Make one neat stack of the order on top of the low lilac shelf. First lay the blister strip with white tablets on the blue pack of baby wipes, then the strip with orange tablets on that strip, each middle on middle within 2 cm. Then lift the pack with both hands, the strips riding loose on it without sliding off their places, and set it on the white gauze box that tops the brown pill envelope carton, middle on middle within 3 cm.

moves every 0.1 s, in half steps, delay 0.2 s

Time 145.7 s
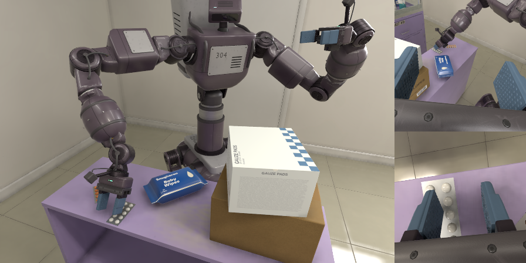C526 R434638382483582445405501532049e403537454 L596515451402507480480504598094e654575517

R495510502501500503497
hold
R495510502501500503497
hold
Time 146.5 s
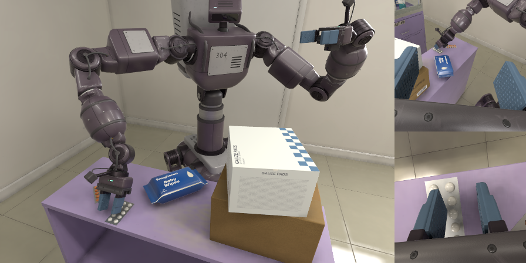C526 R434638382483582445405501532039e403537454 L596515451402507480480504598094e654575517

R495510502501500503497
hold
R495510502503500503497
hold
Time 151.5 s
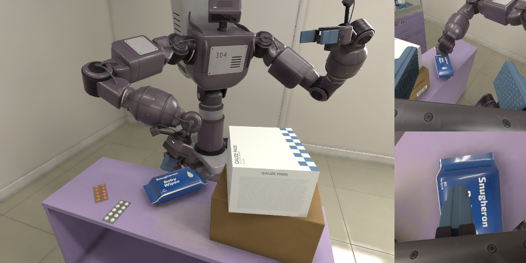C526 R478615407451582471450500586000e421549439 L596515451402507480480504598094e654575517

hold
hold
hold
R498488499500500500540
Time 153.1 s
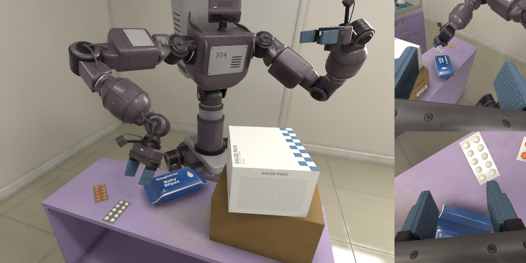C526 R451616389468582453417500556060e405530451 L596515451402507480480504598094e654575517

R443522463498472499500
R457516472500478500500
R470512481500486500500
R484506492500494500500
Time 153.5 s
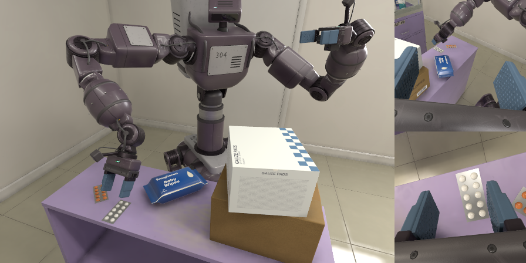C526 R438621382478582447407500538060e402527455 L596515451402507480480504598094e654575517

R494502498
hold
hold
R502512501
R501524503500498500500
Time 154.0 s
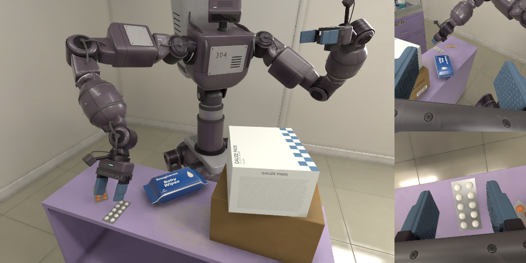C526 R436622380480582446406500535060e402527455 L596515451402507480480504598094e654575517

R501542504
R502552505e508532490
R501552504
R501546503
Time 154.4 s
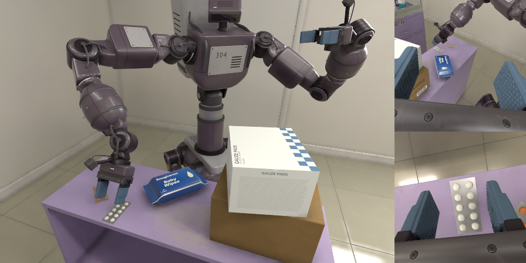C526 R436629381480582446406500534060e403532454 L596515451402507480480504598094e654575517

R499532502
R499524502500498500500
R499518502
R501516503
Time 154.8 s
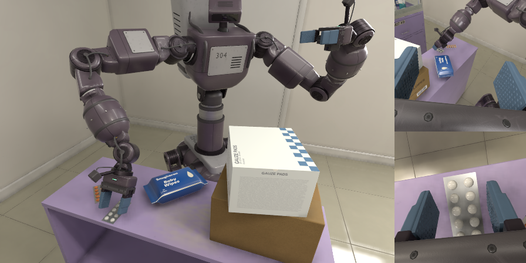C526 R437637382481582446406500534060e404538453 L595515451402507480480504598094e654575517

R500510500
hold
hold
R500510500502500501497
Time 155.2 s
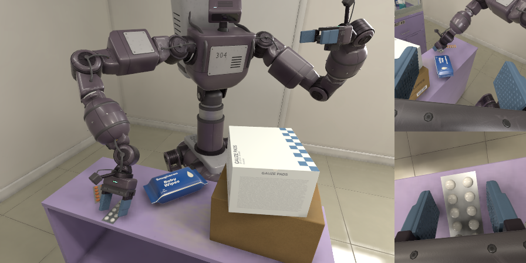C526 R437639382481582445406500533060e405539453 L596515451402507480480504598094e654575517

hold
R500510500502500501497
hold
R500510500500500500497
R497510501500500500497
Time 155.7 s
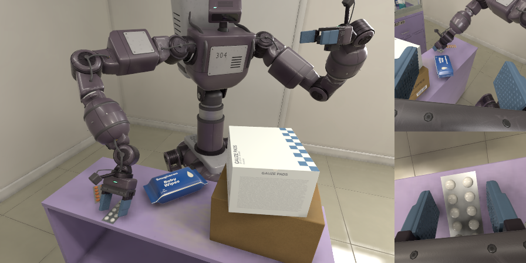C526 R437639382481582446406500533057e405539453 L596515451402507480480504598094e654575517

hold
R497510501502500501497
R499510502502500501497
R497510501500500500497
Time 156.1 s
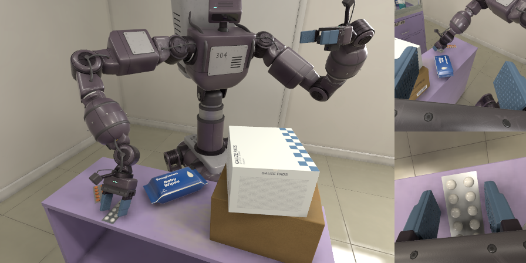C526 R437639382481582446406501534055e405539453 L596515451402507480480504598094e654575517

R497510501500500500497
R497510501502500501497
hold
R499510502502500501497
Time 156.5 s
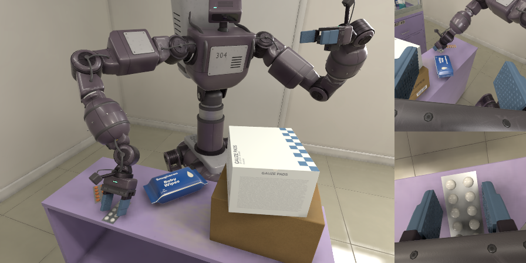C526 R437639382481582445406501533050e405539453 L596515451402507480480504598094e654575517

hold
R497510501500500500497
hold
R497510501502500501497
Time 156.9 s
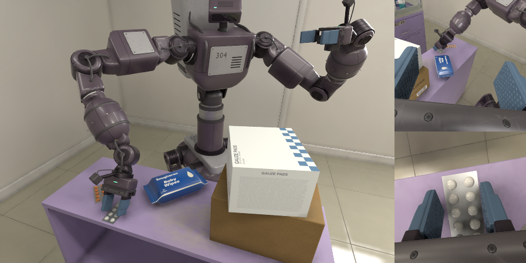C526 R437639382481582446406501533046e405539453 L596515451402507480480504598094e654575517

hold
R500510500502500501497
R497510501500500500497
R497510501500500500497
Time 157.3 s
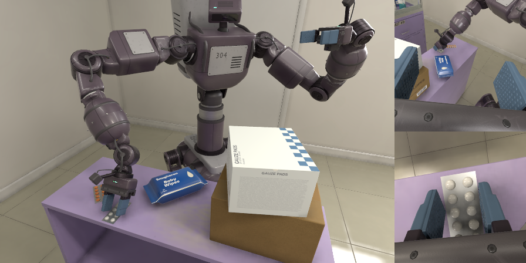C526 R437639382481582446406500533044e405539453 L596515451402507480480504598094e654575517

R497504501502500501497
R500490500502500501497
R500466500
R500438500
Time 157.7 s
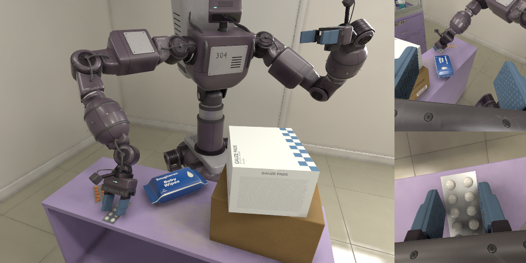C526 R437639382481582446406500533043e404538453 L596515450402507480480504598094e654575517

R501420503500502500500
R504406501500502500497
R521410512500510500497
R545432528500522500497
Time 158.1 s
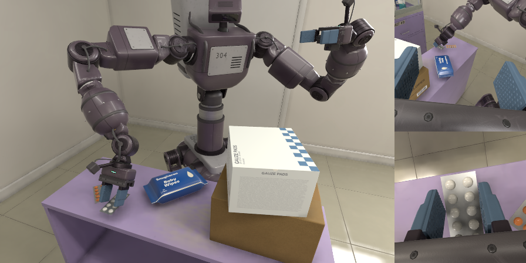C526 R437624382480582446406500534043e402526455 L596514451402507480480504598094e654575517

R567464540500532500497
R574494544500536500497
R577510546500538500497
R579514546500538500497e536558457
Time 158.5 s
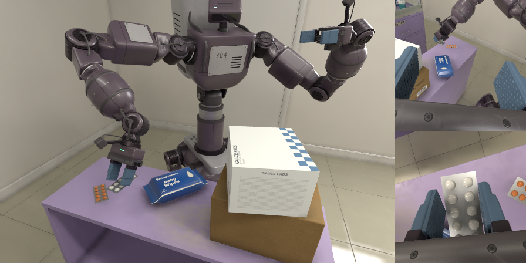C526 R447612389471582450413500550043e404525453 L596515451402507480480504598094e654575517

R579512546500538500497
R579514548500538500497
R576514545500536500497
R570512543502534501500
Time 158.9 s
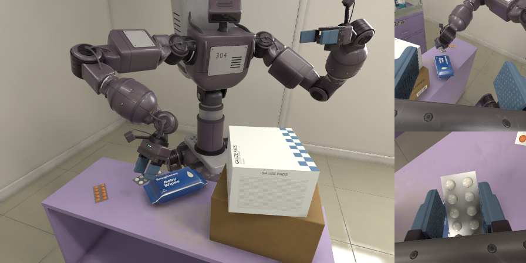C526 R464614399458582460431500573043e412539444 L596515451402507480480504598094e654575517

R556508534502528501497
R540506524500520500497
R523506514500512500500
R511504506500504500497
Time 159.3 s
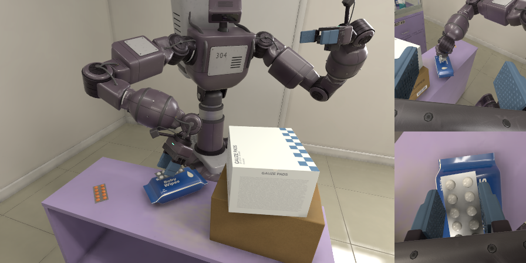C526 R478616407450582471450500586043e422550439 L596515450402507480480504598094e654575517

R502502501501500498497
R500500500501500498497
R498500499500500500497
R500500500500500500497
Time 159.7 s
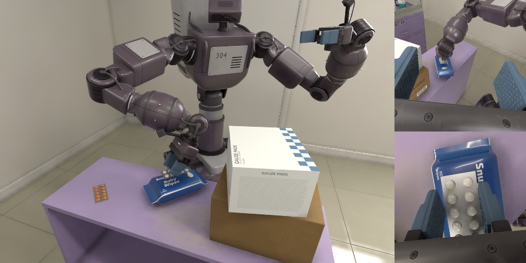C526 R480616408450582473453500588043e423551438 L596515451402507480480504598094e654575517

R500502500500500500497
R498514499500500500497
R498528499500500500497
R498532499
R498530499
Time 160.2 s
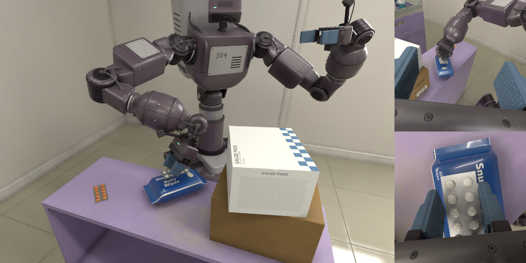C526 R480618408450582473453500588043e423552438 L596515451402507480480504598094e654575517

R500524500
R500518500
R500512500
hold
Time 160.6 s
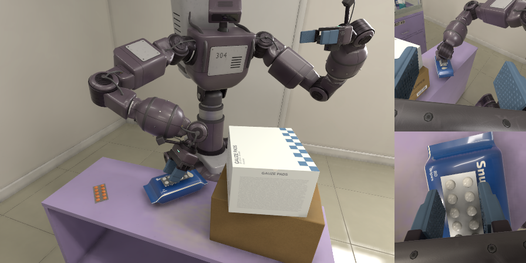C526 R480624408450582473453500588043e424555439 L596515451402507480480504598094e654575517

hold
hold
R500502500500500500517
hold
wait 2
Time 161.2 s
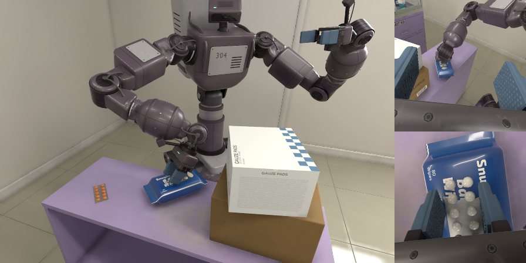C526 R480625408450582473453500588043e424555439 L596515451402507480480504598094e654575517

hold
hold
R500492500
R500480500
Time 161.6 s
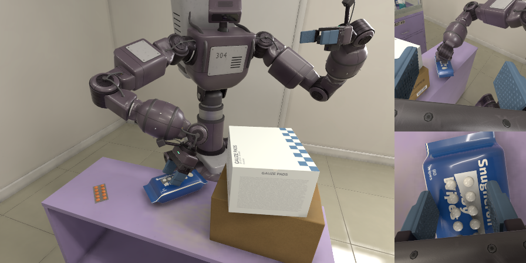C526 R480625408450582473453500588060e424555439 L596515451402507480480504598094e654575517

R498464499500498500500
R496448499
R486450497500490500500
R468470495502478501500
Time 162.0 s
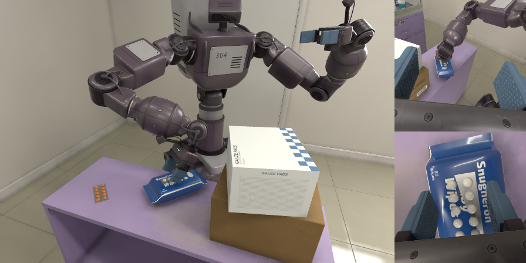C526 R480620408450582473452500588060e422551439 L596515451402507480480504598094e654575517

R453490495503468499500
R447502494503464499500
R447506494503464499500
R449508495503464499500
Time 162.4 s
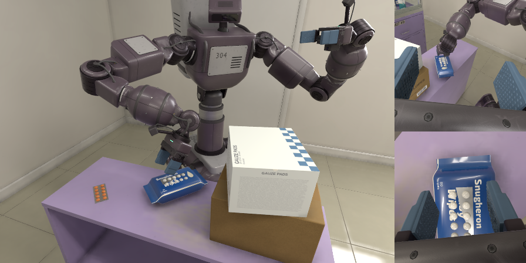C526 R472614407456583465437499578060e413541444 L596515451402507480480504598094e654575517

R449508493502464501500
R449508493502464501500
R449508495503464499500
R449508495503464499500
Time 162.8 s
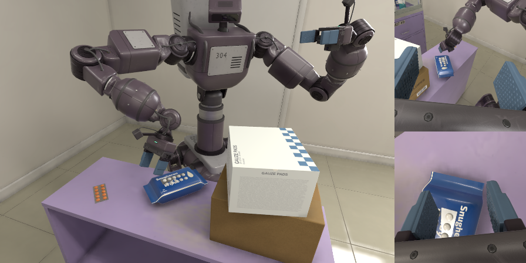C526 R461616406467583456418498558060e405531452 L596515451402507480480504598094e654575517

R449506495503464499500
R449506495503464499500
R449508495503464499500
R449508495503464499500
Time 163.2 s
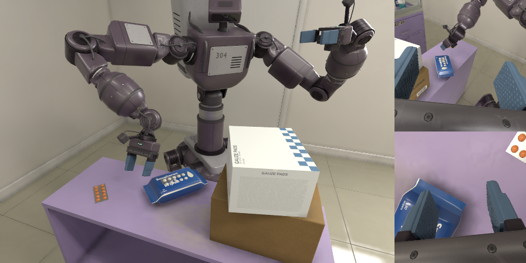C526 R450618405481584450406498533060e400520459 L596515451402507480480504598094e654575517

R451508496503464499500
R450508498503464499500
R450508498503464499500
R448506497503464499500
